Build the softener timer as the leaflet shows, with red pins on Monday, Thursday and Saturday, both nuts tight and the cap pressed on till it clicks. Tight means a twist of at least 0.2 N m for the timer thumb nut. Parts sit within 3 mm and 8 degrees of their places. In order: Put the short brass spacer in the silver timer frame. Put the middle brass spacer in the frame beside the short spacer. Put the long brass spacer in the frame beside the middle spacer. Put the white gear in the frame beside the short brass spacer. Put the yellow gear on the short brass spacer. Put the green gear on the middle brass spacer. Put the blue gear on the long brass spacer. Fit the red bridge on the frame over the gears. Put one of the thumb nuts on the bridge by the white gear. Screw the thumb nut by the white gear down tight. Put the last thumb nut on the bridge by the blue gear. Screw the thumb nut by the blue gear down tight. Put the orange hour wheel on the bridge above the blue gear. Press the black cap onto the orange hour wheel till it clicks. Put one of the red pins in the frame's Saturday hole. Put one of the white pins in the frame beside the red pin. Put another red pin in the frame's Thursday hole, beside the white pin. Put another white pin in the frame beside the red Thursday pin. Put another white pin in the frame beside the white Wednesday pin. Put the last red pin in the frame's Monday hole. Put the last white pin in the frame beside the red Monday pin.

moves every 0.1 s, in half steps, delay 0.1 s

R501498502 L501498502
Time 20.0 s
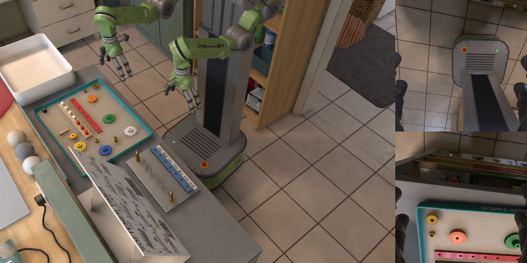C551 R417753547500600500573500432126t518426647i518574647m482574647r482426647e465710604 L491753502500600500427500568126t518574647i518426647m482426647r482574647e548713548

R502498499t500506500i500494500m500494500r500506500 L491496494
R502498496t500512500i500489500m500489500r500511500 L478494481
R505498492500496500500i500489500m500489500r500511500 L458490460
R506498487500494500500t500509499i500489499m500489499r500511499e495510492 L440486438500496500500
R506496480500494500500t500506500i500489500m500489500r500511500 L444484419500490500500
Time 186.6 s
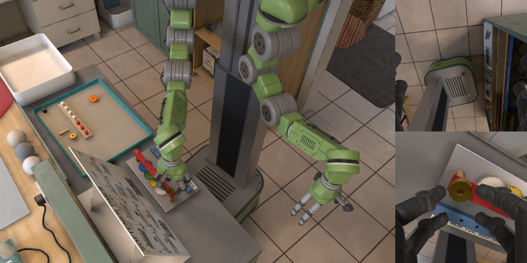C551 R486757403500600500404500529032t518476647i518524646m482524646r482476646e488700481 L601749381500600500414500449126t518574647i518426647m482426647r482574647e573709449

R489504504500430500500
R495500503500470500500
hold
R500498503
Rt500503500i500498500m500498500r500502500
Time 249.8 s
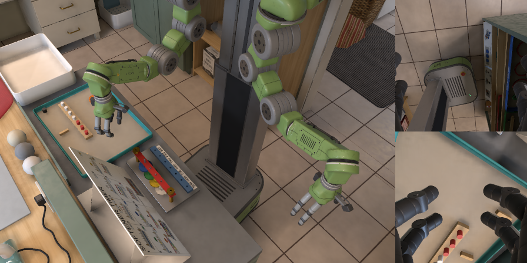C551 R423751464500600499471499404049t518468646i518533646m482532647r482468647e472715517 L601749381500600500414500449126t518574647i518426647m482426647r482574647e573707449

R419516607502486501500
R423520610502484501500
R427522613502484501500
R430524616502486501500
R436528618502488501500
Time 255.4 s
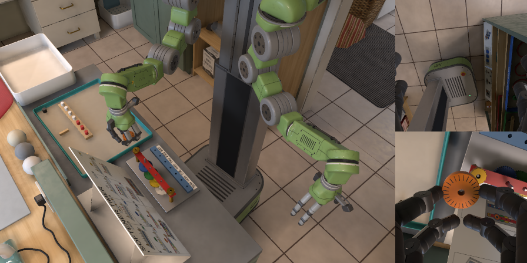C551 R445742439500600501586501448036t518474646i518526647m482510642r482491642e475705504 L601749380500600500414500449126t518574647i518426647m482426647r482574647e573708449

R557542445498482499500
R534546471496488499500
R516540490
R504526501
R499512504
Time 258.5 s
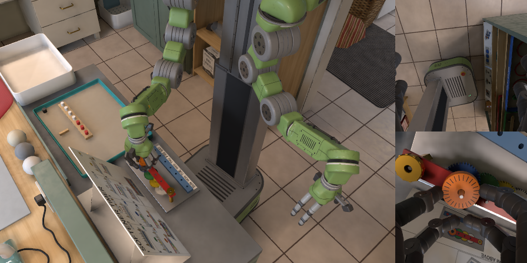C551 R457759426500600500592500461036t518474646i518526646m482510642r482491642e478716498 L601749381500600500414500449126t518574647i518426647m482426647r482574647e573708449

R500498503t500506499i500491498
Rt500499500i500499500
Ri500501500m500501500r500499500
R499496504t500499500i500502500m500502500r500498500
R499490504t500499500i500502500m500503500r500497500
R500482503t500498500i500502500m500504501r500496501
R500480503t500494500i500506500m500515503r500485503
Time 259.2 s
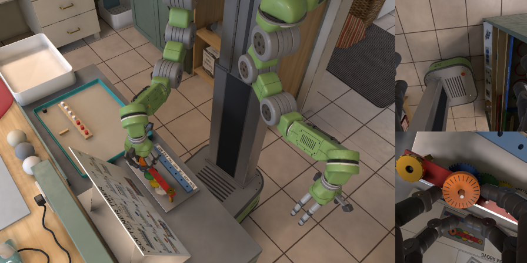C551 R457758426500600500592500461041t518472647i518529647m482511642r482489642e478715498 L601749380500600500414500449126t518574647i518426647m482426647r482574647e573708449

R500484503t500495500i500505500m500517504r500483504
R500490503t500498500i500502500m500516503r500484503
Rm500510502r500490502
hold
Rt501500500r500497501
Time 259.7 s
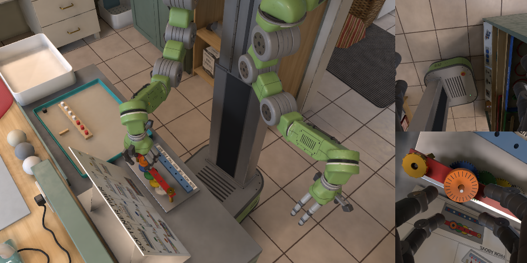C551 R458755426500600500592500461049t518468647i518533647m482529646r482471646e478714497 L601749380500600500414500449126t518574647i518426647m482426647r482574647e573708449

R500496503t501503500i500497500m500498500r500503500
R499482502t500508500i500492500m500492500r500509500
R496468505500498500500t500506500i500495500m500496500r500504500
R480462515500494500500t500504499i500493499m500493499r500507499
R462466531501490498500t500502500i500498500m500499500r500502500
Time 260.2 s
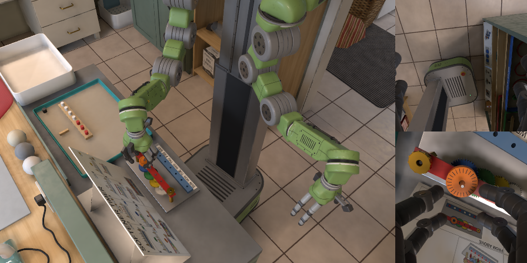C551 R457751426500600500593500462037t518474647i518527647m482526646r482474647e478712497 L601749380500600500414500449126t518574647i518426647m482426647r482574647e573708449

R433474552500480500500t500505500i500495500m500496500r500505500
R411484567500472500500t500504500i500496500m500496500
R396492576500466500500t500503500i500496500m500496500
R391498579502460501500t500504499i500493498m500494499r500506498
R391502579502454501500t500501500i500498500m500499500r500501500
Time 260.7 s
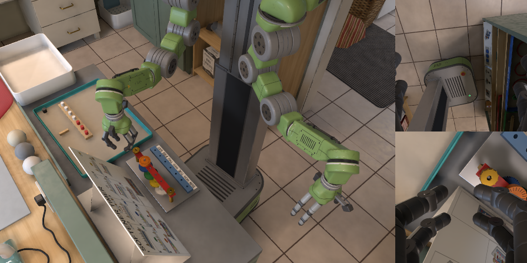C551 R437746441500600499599500483027t518479646i518522646m482521646r482479647e473708504 L601749381500600500414500449126t518574647i518426647m482426647r482574647e573708449

R391504579502452501500t500503499i500496499m500496499r500505499
R391506579502450501500t500499501i500502501m500501501r500498501
R391508579502448501500
R389510581502446501500m500502501
R389512581499446502500
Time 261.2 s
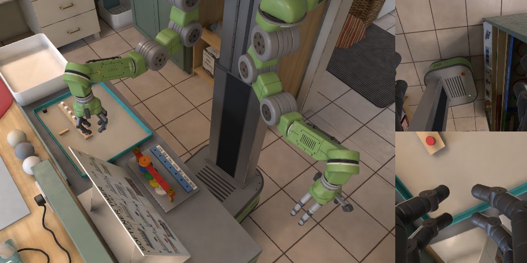C551 R408748461501600500596499528024t518480647i518520646m482520646r482481646e463704512 L601749381500600500414500449126t518574647i518426647m482426647r482574647e573708449

R391514579499446502500
R391514579500446503500
R392514577500448503500
R391516579500450503500
R391520579499452502500e429460515 Le500502500
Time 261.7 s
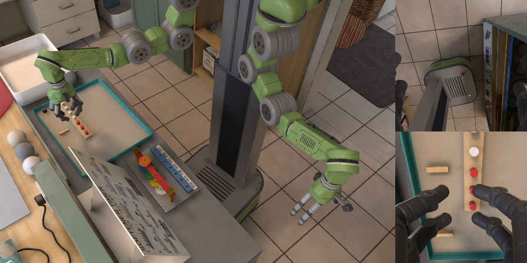C551 R380752480501600500573499568025t518480647i518520647m482520647r482480647e449700516 L601749381500600500414500449126t518574647i518426647m482426647r482574647e573708449

R392522577499454502500
R398524572499462504500
R408528567499468504500e431490516
R423532554500476503500
R442534541500482503500
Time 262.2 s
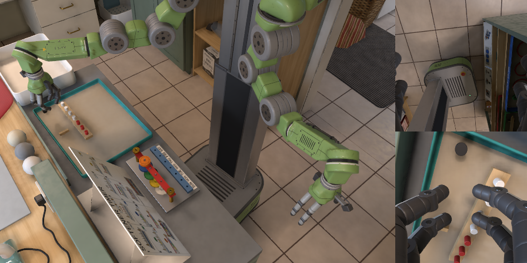C551 R354759499501600500545499589025t518480647i518520647m482520647r482480647e430692520 L601749381500600500414500449126t518574647i518426647m482426647r482574647e573708449

R467536522499490504500
R488542508
R499538502500498503500
R503530500
R503518500
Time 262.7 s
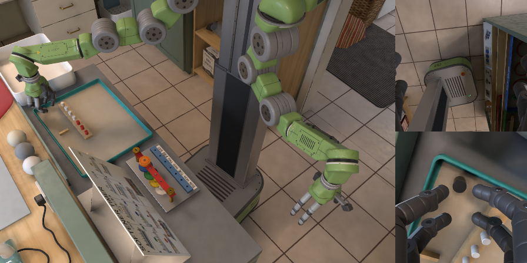C551 R348768503501600500539499592025t518480647i518520647m482520647r482480647e422692522 L600748381500600500414500449126t518574647i518426647m482426647r482574647e573709449

hold
hold
hold
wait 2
R503496500
R504496498
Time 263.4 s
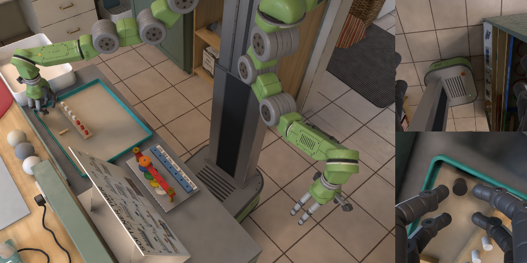C551 R348770503500600501539499592025t518480647i518520647m482520647r482480647e422693522 L601748381500600500414500449126t518574647i518426647m482426647r482574647e573709449

hold
hold
hold
R503508502
R503516502
R503520502
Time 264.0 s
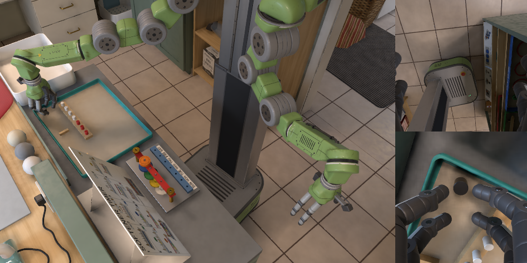C551 R348771503500600501538499592025t518480647i518520647m482520647r482480647e422693521 L601749381500600500414500449126t518574647i518426647m482426647r482574647e573709449

R502516501
hold
hold
hold
hold
Rt500506500i500495500m500495500r500505500
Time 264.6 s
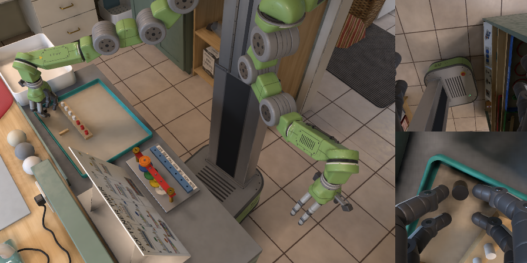C551 R348774503500600501539499592025t518480647i518520647m482520647r482480647e422694521 L600748381500600500414500449126t518574647i518426647m482426647r482574647e573709449

hold
Rt500506500i500495500m500495500r500505500
Rt500506500i500495500m500495500r500505500
Rt500501500i500499500m500495500r500505500
Rm500495500r500505500
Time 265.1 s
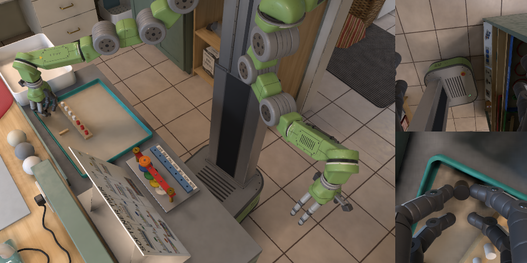C551 R348774503500600501539499592015t518486647i518517647m482514647r482486647e422694521 L600748381500600500414500449126t518574647i518426647m482426647r482574647e573709449

R502500501i500500499m500495500r500505500
Rm500495500r500505500
Rm500495500r500505500
Rt500502500m500497500r500503500
Rt500510496i500487495m500489494r500511494
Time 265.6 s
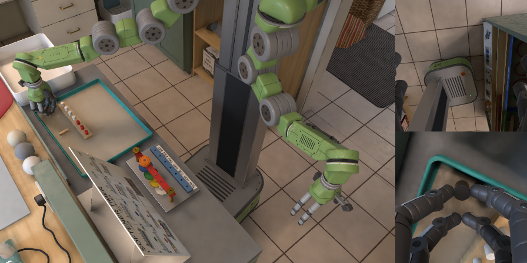C551 R348774503500600501539499592016t518485647i518517647m482507647r482493647e421694521 L601749381500600500414500449126t518574647i518426647m482426647r482574647e573709449

Rt500518492i500475489m500478487r500522487
Rt500523488i500467483m500471481r500529481
hold
Rm500472482
hold
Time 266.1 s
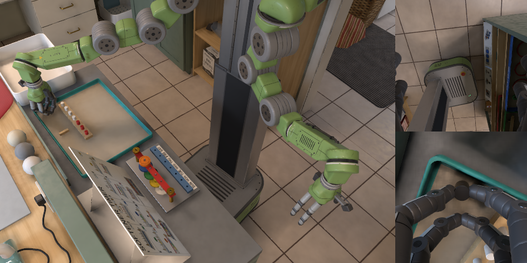C551 R348774503500600501539499592011t518488646i518515646m482505645r482495645e421694521 L600748381500600500414500449126t518574647i518426647m482426647r482574647e573709449

Rt500522488
hold
hold
R503480500
R503458500
R504438501
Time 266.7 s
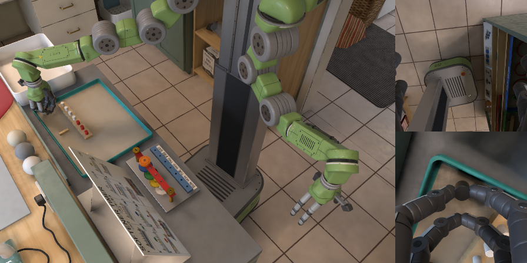C551 R348772503500600501538500592011t518488646i518515646m482505645r482495645e422694521 L600748381500600500414500449126t518574647i518426647m482426647r482574647e573709449

R510430498
R531426484
R556426465e547502489
R585436448
R604448434
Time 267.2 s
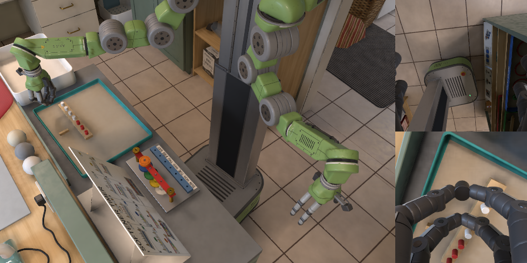C551 R356754498499600500539500592011t518488646i518515646m482505645r482495645e429692521 L600748381500600500414500449126t518574647i518426647m482426647r482574647e573709449

R616464429
R617470424
R617478424
R617482424
R618486426
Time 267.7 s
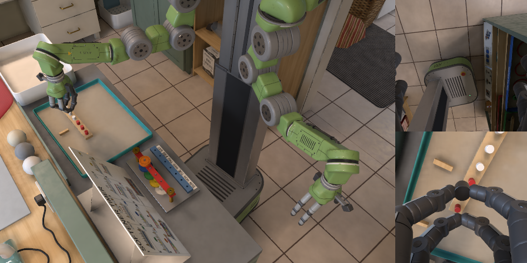C551 R384745479499600500539500592011t518488646i518515646m482505645r482495645e449697517 L601749381500600500414500449126t518574647i518426647m482426647r482574647e573709449

R618488426
R618490426
R618492426
R618494426
R618496426e541516481 Le500498500
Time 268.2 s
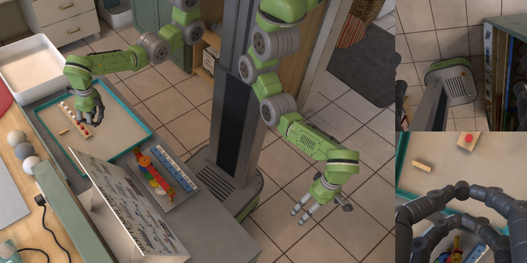C551 R414743460499600501539500592011t518488646i518515646m482505645r482495645e465699514 L601749381500600500414500449126t518574647i518426647m482426647r482574647e573709449

R617500427
R617502427
R618504426
R616506429
R608512435e529504467
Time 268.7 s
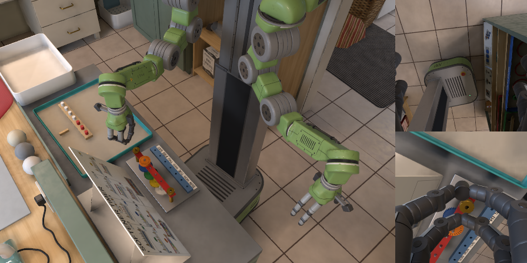C551 R444743441499600501539499592011t518488646i518515646m482505645r482495645e475702508 L601749381500600500414500449126t518574647i518426647m482426647r482574647e573708449

R595516443
R573524456
R549530470
R527532486
R510530498
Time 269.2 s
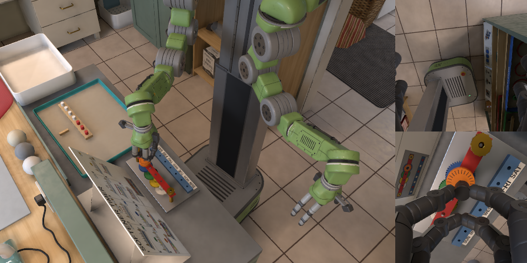C551 R463749428500600501539499592011t518488646i518515646m482505645r482495645e481704501 L601749380500600500414500449126t518574647i518426647m482426647r482574647e573708449

R500518503
hold
hold
hold
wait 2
R498500503
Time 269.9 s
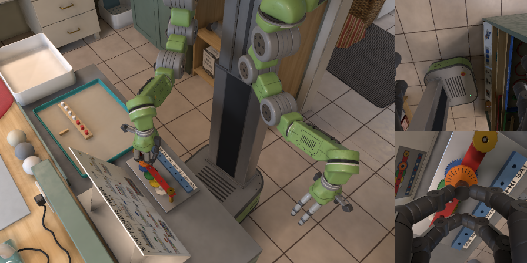C551 R464752428500600501538499592011t518488646i518515646m482505645r482495645e481707501 L601749380500600500414500449126t518574647i518426647m482426647r482574647e573708449

hold
hold
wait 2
R500500503
R499504502
R499508502
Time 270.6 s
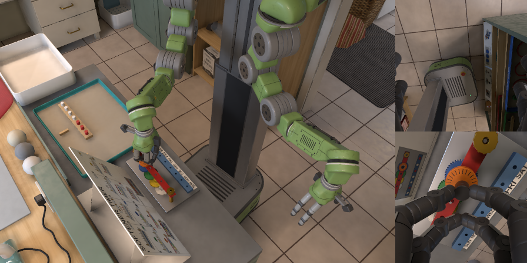C551 R464752428500600501538499592011t518488646i518515646m482505645r482495645e481707501 L601749380500600500414500449126t518574647i518426647m482426647r482574647e573708449

R500508503
R500510503
R500512503
R500512503
R500510503
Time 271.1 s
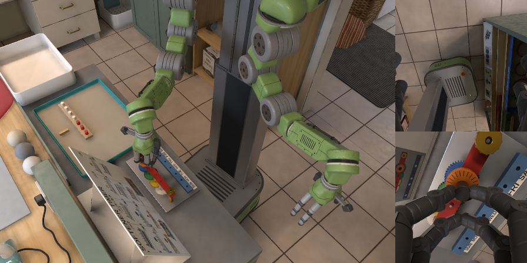C551 R463755428500600501539500592011t518488646i518515646m482505645r482495645e481709501 L601749381500600500414500449126t518574647i518426647m482426647r482574647e573708449

R500514503
R499516504
hold
R499500502500500500500
hold
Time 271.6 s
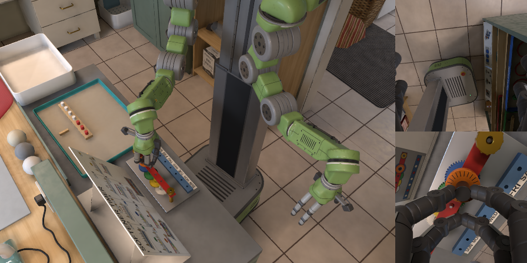C551 R463755428499600500539500592011t519489646i518515646m482505645r482495645e481709501 L601749381500600500414500449126t518574647i518426647m482426647r482574647e573708449

hold
Rt500520490
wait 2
R499498504
R499496504
hold
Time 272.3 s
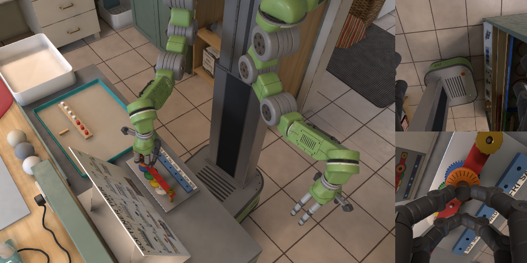C551 R463755428499600500539500592011t519488646i518515646m482505645r482495645e481709501 L601749381500600500414500449126t518574647i518426647m482426647r482574647e573708449

R499494504498500499500
hold
R499494502
hold
hold
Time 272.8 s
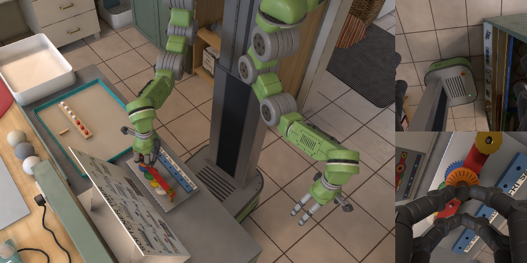C551 R463755428500600500539500592011t518488646i518515646m482505645r482495645e481709501 L601749380500600500414500449126t518574647i518426647m482426647r482574647e573708449

Rt500516492i500475488m500478487r500522487
R500492503t500506498i500491497m500492497r500508497
Rt500499500i500501500m500501500r500499500
Rt500499500i500501500m500501500r500499500
R500488503t500498499i500501499m500501499r500498499
R500482503t500498499i500501499m500502499r500498499
R500482503t500495500i500505500m500507500r500493500
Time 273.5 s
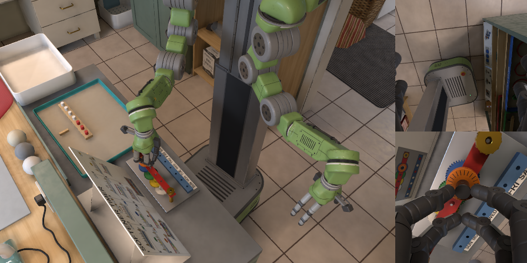C551 R463753428500600500539500592016t518486647i518518647m482507646r482493646e481708501 L601749380500600500414500449126t518574647i518426647m482426647r482574647e573708449

R500486503t500495500i500506500m500512501r500489501
R499492504i500504500r500489501
R499496504t500498500i500500501
Ri500498500m500504500
R500498503m500502500
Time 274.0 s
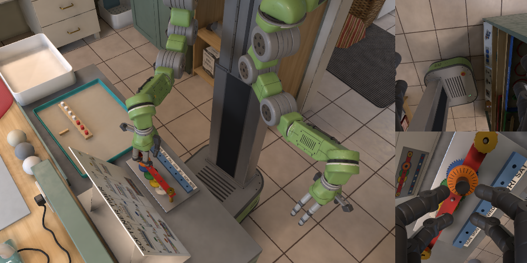C551 R463750428500600500539500592026t518481646i518523646m482518646r482482646e481707501 L601749380500600500414500449126t518574647i518426647m482426647r482574647e573708449

hold
Ri500499500
Rt500499500
R502498504
hold
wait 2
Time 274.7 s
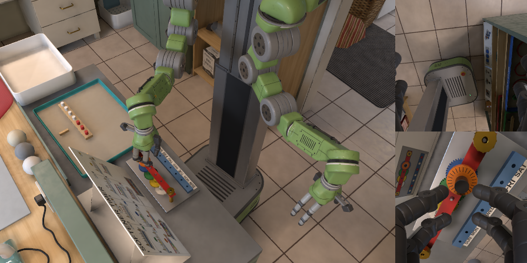C551 R464750428500600500539500592025t518479646i518520646m482520646r482480646e481706501 L601749380500600500414500449126t518574647i518426647m482426647r482574647e573708449

R499482502t500501500i500497500m500498500r500502500
R496466505t500508497i500487496m500488496r500512496
R480458515t500501500i500498500m500499500r500501500
R459466532t500509497i500488495m500488496r500512496
R432482550t500498502i500506502m500505502r500495502
R408498567i500505502m500504502
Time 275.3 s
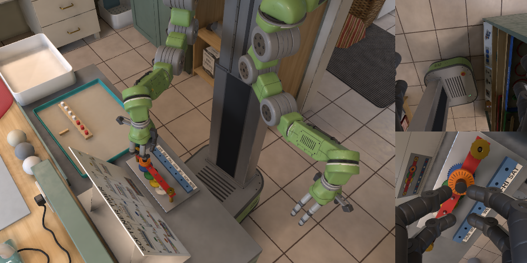C551 R460743431500600500539500592014t518484645i518513645m482514645r482486645e480702502 L601749380500600500414500449126t518574647i518426647m482426647r482574647e573708449

R393510576t500495502
R388518577
R388526577
R389532578
R389536578
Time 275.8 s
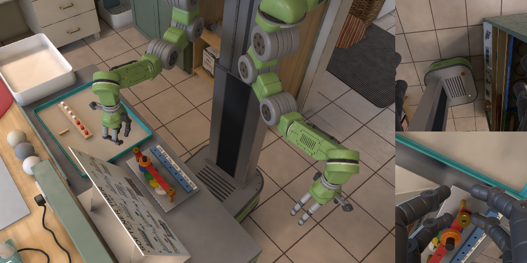C551 R433746448501600499539500592021t518481646i518518647m482518647r482482646e473703512 L601749381500600500414500449126t518574647i518426647m482426647r482574647e573708449

R390540576
R397544571
R408548564
R429552551
R451554535
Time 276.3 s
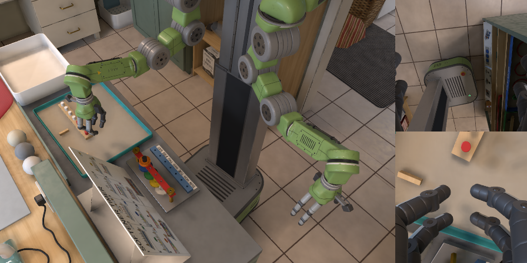C551 R406757467501600500538500592021t518481646i518518647m482518647r482482646e464707516 L601749381500600500414500449126t518574647i518426647m482426647r482574647e573708449

R475546518
R491534508
R502518501
hold
hold
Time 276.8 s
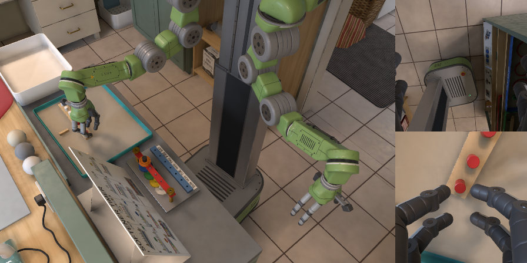C551 R400767471500600500539500592021t518481646i518518647m482518647r482482646e461711517 L601749381500600500414500449126t518574647i518426647m482426647r482574647e573708449

hold
R499508502
R499516502
R500520500
R500516500
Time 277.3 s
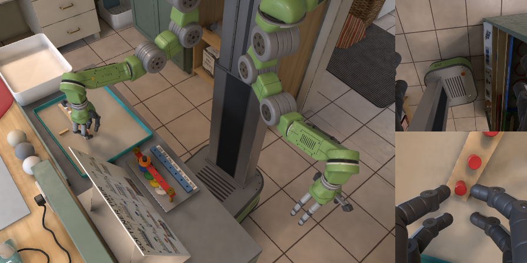C551 R400769471500600500539500592021t518481646i518518647m482518647r482482646e461712517 L601749381500600500414500449126t518574647i518426647m482426647r482574647e573708449

R502510501
hold
hold
R500498503
Rt500503500i500497500m500497500r500502500
Rt500505500i500495500m500495500r500504500
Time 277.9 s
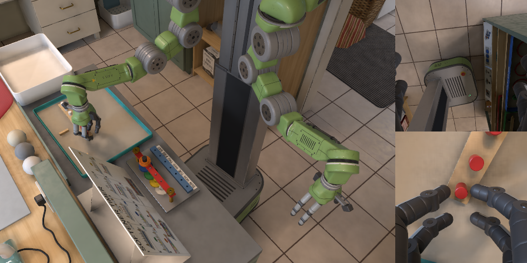C551 R400771471500600500539500592021t518481646i518518647m482518647r482482646e461713517 L601749381500600500414500449126t518574647i518426647m482426647r482574647e573708449

Ri500494500m500495500
R500498503t500505500i500494500m500495500r500504500
Rt500505500i500494500m500495500r500504500
Rt500499500i500499499m500495500r500504500
R500500503t500499500m500495500r500504501
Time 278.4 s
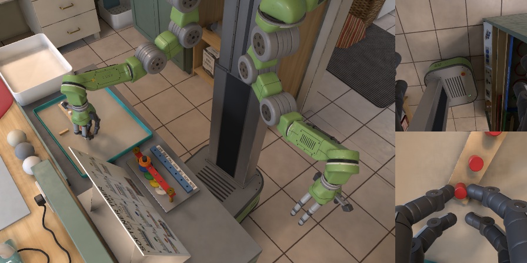C551 R400771471500600500539500592011t518487647i518513648m482511647r482487646e461713517 L601749381500600500414500449126t518574647i518426647m482426647r482574647e573708449

Rm500495500r500504500
Rm500495500r500505501
Rr500506500
Rt500503499i500497499m500497499r500502499
Rt500508497i500491497m500491495r500508495
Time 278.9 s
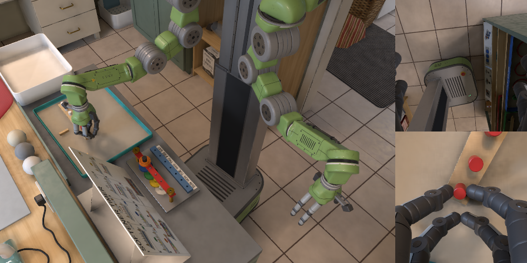C551 R400771471500600500539500592013t518485647i518513647m482506647r482492648e461713517 L601749381500600500414500449126t518574647i518426647m482426647r482574647e573708449

Rt500512495i500485494m500485492r500513492
Rt500512495i500483493m500484491r500516492
hold
hold
R500480503i500484493
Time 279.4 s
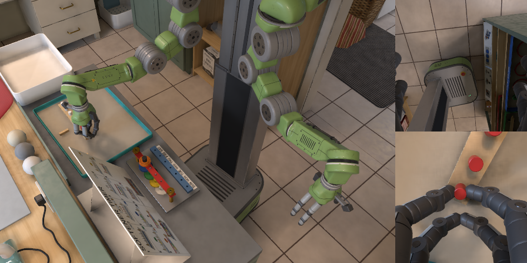C551 R400771471500600500539500592009t518487646i518512646m482504646r482493646e461713517 L601749381500600500414500449126t518574647i518426647m482426647r482574647e573708449

R504460498
R515440484
R533434465
R564436449
R593444441
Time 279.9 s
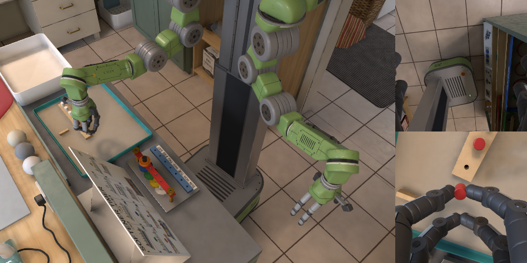C551 R404759466499600500539501592009t518487646i518512646m482504646r482493646e462709516 L601749381500600500414500449126t518574647i518426647m482426647r482574647e573708449

R613456445
R623468455e552488503
R630482466
R632490473
R634502479
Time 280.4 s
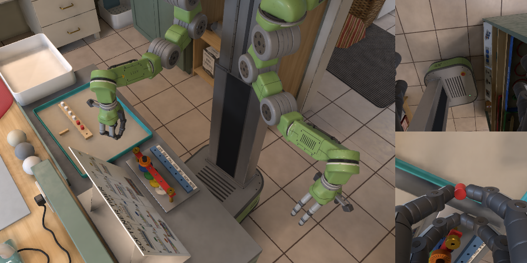C551 R434750454499600500539501592009t518487646i518512646m482504646r482493646e474706516 L601749380500600500414500449126t518574647i518426647m482426647r482574647e573708449

R633508484
R626524490
R613538496
R581550501
R552558503
